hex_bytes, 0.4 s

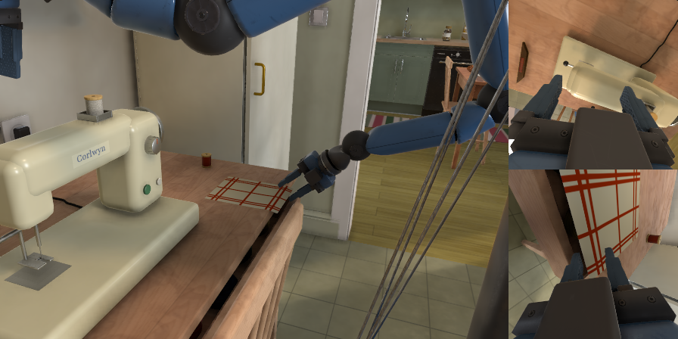R 106 460 1002, -70 67 25, -63 -74 23, 37. L -381 100 585, -18 98 3, 14 0 99, 94. Camera 470, 1 37 93, 100 -3 0

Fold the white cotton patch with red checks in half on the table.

7B47F182060D7DD7F79A5800800800800800800000
